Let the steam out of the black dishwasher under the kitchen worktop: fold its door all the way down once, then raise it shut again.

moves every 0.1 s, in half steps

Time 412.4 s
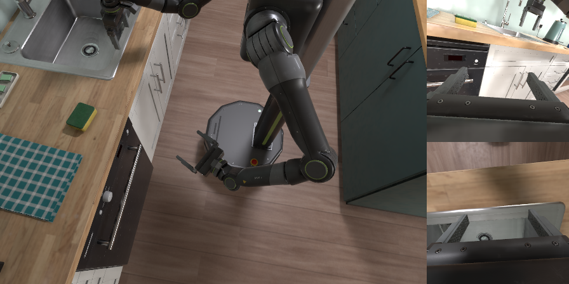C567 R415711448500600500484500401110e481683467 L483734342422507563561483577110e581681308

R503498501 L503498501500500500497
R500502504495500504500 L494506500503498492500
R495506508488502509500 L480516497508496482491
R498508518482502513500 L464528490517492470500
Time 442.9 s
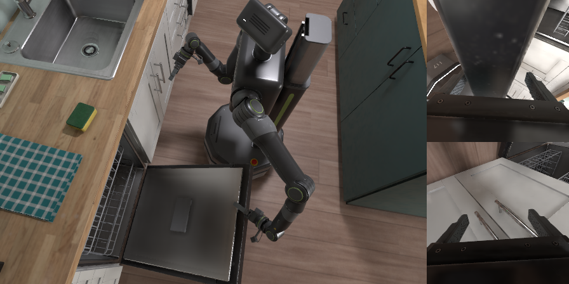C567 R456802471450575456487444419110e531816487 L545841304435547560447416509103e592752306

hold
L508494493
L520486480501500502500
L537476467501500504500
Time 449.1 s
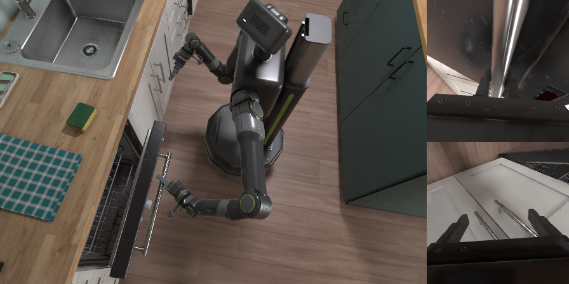C567 R456802471450575456487444419110e530816487 L449793328427520565476403504022e543732287

L453484511500514466500
L451486512497508463500
L449486511495502465500
L446486510496498472500
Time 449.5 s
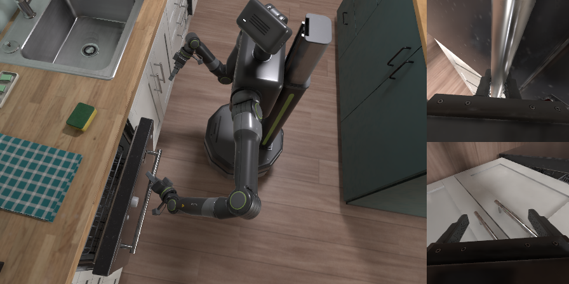C567 R456802471450575456487444419110e530816488 L438791330438539568453412508022e533727287

L442484509494494479500
L440484510491492482500
L435484510492492486500
L435484510495492491500
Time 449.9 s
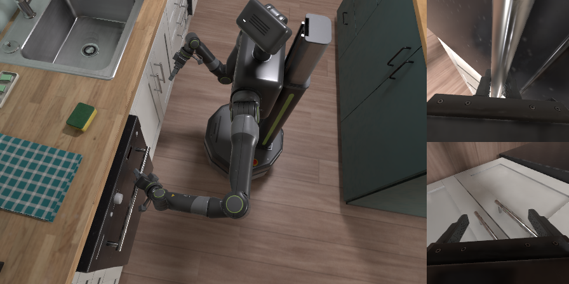C567 R456802471450575456487444418110e530816488 L425788332442550564442419510022e529741288

L445486508496494495500
L462490508497496497500
R503498501500500500500 L485492506
R504498500 L499494503501498502500
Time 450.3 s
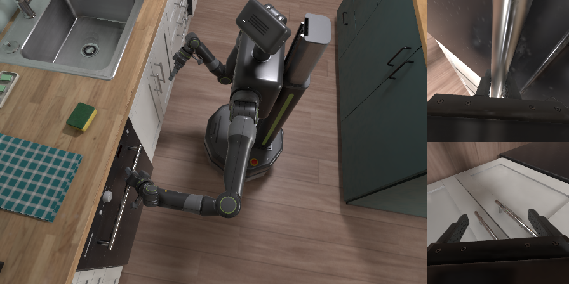C567 R456802471450575457486444418110e530816487 L418787333442552562440421510022e523751290

L499494503
hold
L499494503501498502518
hold
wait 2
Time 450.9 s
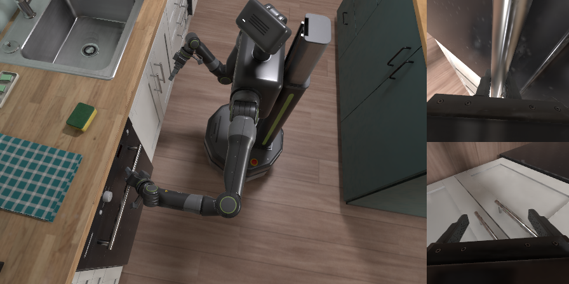C567 R456802471450575457486444418110e530816487 L418787333442552562440421510024e523751290

hold
L502498499500500500500
L505498496500500500516
L523484481502502499500
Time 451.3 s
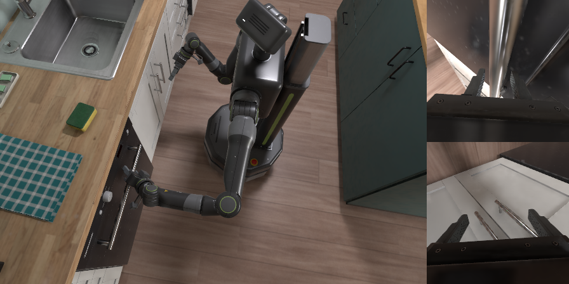C567 R456802471450575457486444418110e530816487 L418787333442552562440421510054e523751290

L546470463504506500540
L563474451506510500540
L570488448510512498540
L568502448511512500500
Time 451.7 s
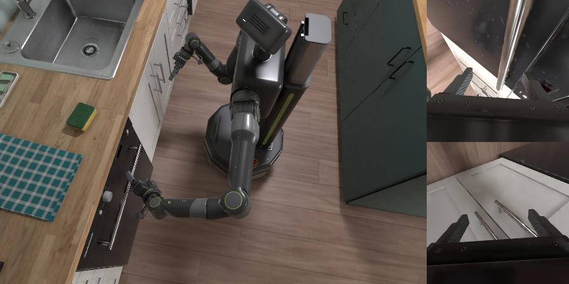C567 R456802471450575456486444419110e530816487 L430783323446549568440421510099e528728287

R500498500 L560512454509512501500
L539508472
hold
hold
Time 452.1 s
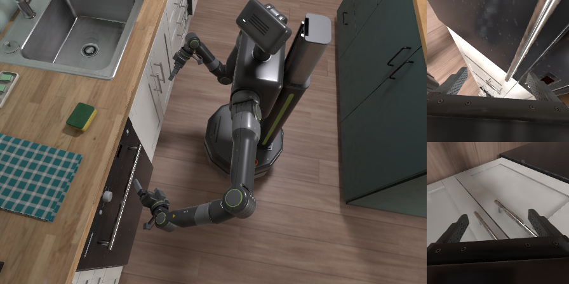C567 R456802471450575457486444418110e530815487 L438785316450546573440420510110e529724288

hold
hold
hold
L505496502
L507496502
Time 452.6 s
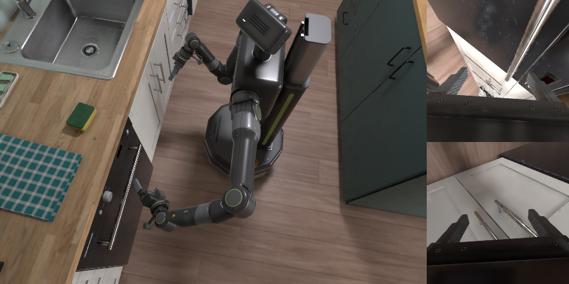C567 R456802471450575457486444418110e530816487 L438785316450546573440420510110e529724288

hold
hold
hold
hold
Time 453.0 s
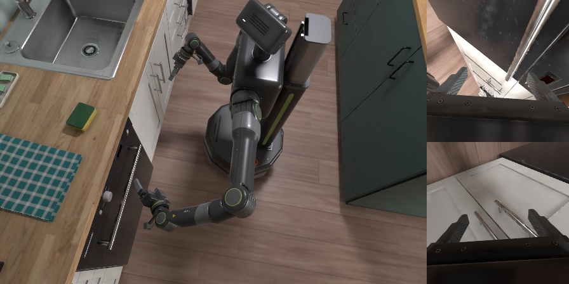C567 R456802471450575457486444418110e530816487 L438785316450546573440420510110e529723288

hold
hold
hold
hold
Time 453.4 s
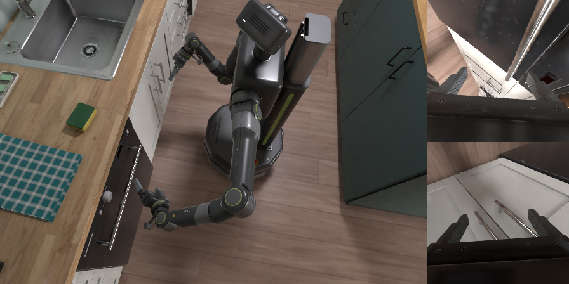C567 R456802471450575457486444418110e530816487 L438785316450546573440420510110e529723288

done
